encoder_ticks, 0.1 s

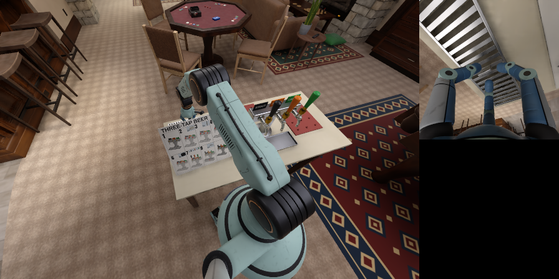R joints 0 61 69 0 45 -108, 616 1 45, 0 0 -100, -31 95 0, 34, tips 0 -25 147, 22 12 147, -21 12 146. Torso joints 310. Base. Camera 30 176 788, 46 -26 -85, -49 -87 0
2047,2742,2834,2048,2558,816,34,0,-25,147,22,12,147,-21,12,146,310,0,0,2048

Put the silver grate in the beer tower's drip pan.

2047,2756,2829,2048,2548,816,34,0,-25,147,22,12,147,-22,12,146,310,0,0,2048
